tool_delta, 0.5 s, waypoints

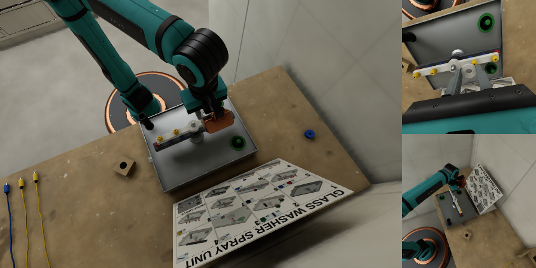R -15 513 265, 1 100 0, 92 -1 40, 33. Camera 712, -5 93 36, 100 6 0

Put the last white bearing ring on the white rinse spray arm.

R500454508501500500468
